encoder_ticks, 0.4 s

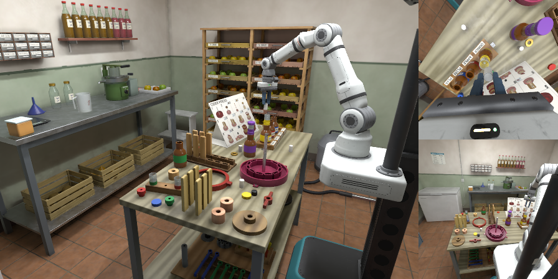R joints 28 25 94 1 61 11, 539 -256 282, 0 1 -100, 64 77 1, 21. Torso joints 518. Base. Camera 135 1318 647, 42 -84 -35, -90 -45 0
2370,2333,3123,2055,2740,2176,21,518,0,0,2048

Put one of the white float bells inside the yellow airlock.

2387,2349,3110,2052,2735,2161,20,518,0,0,2048
